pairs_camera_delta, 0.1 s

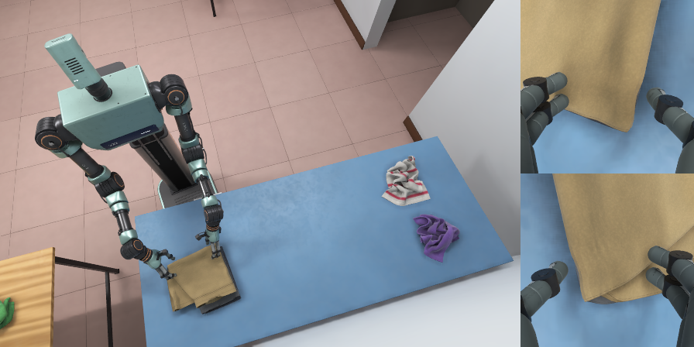R -423 448 1380, 53 54 66, 21 67 -71, 76, tips 0 -47 146, 12 46 147, -12 46 147. L -240 370 1407, -14 82 56, -51 -55 67, 76, tips 0 47 146, 12 -46 147, -12 -46 147. Base. Camera 2301, -4 -40 -91

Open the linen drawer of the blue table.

R: position x=-2 y=-6 z=-15 rotation rx=+0.7 ry=-1.0 rz=-0.1 grip=+32 thumb thumb_x=+0 thumb_y=-16 thumb_z=+0 index index_x=+0 index_y=+17 index_z=+0 middle middle_x=+0 middle_y=+17 middle_z=+0 | L: position x=+1 y=-7 z=-14 rotation rx=+1.0 ry=+0.2 rz=+0.2 grip=+33 thumb thumb_x=+0 thumb_y=+17 thumb_z=+0 index index_x=+0 index_y=-17 index_z=+0 middle middle_x=+0 middle_y=-18 middle_z=+0 | base forward=+0 left=+0 turn_left=+0.0
